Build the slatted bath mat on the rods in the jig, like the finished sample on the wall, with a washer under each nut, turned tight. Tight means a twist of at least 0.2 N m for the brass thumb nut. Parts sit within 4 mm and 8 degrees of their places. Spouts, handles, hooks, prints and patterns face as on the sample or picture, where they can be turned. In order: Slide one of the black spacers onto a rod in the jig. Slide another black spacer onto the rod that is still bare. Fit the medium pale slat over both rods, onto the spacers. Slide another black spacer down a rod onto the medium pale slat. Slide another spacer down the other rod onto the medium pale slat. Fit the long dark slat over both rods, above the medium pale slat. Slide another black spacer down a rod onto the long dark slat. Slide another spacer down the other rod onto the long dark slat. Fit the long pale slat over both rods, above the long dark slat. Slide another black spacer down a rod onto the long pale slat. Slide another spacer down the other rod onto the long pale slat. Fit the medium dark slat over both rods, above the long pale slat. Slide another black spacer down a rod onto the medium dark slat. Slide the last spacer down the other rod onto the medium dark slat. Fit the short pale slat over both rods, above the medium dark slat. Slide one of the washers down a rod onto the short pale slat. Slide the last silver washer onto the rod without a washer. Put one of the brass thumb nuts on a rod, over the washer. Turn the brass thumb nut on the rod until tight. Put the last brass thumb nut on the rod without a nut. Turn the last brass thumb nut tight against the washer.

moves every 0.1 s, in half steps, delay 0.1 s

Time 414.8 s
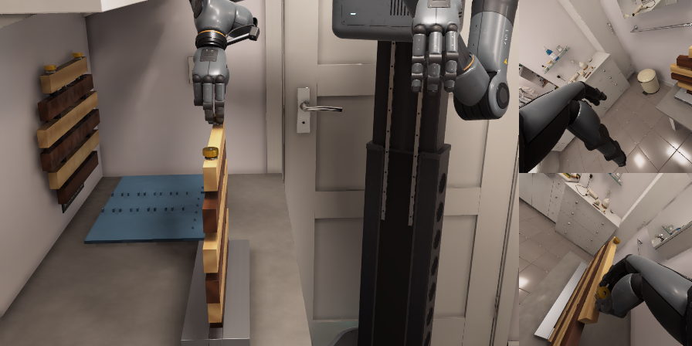C520 R480570535500600501496501400021t517527624i525565625m506564625r487540566e465514647 L568542478500600500523500597096t517513622i529394623m506393625r482393621e616564538

Rt501513497i500496499m500496498r500500497
R500500500500506498500t501511498m500497499
R500500498500528498500m500496499r500500497
R500500498500556500500r500500497
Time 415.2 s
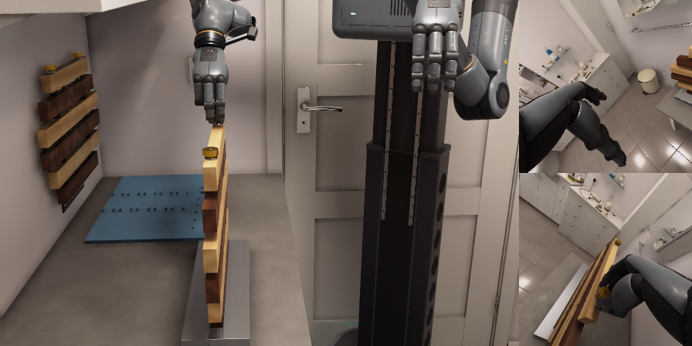C520 R480570535501600500494500400019t516529624i525565624m506564624r487540564e465513647 L568542478500600499523500597096t517513622i529394623m506393625r482393621e616564538

R502500498502582500500t502510497m500496498r500500497
R502500498502600500500t502511497i500495499m500496498r500500497
R500500498500608500500t502513497i500494499m500495498r500500497
R500500498500606502500t502513496e524572413
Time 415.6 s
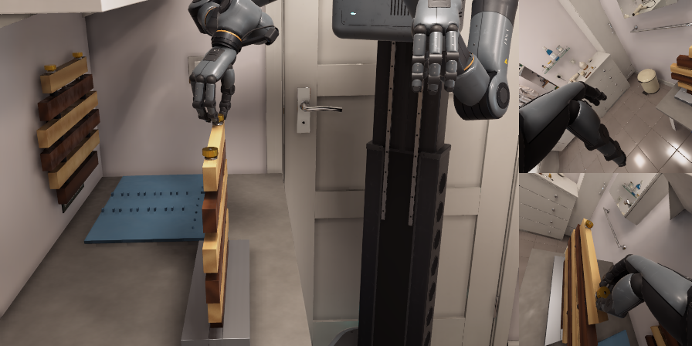C520 R480570535501600500435501424018t516529624i525565625m506564624r487540560e468526642 L568542478500600499523500597096t517513622i529394623m506393625r482393621e616564538

R502500498502590502500r500501498
R502500500502570502500t502510498i500495499m500496499
R502500500502538500500t501503499i500498499m500499499r500500501
R500500500502506500500t500499500i500501500m500501500
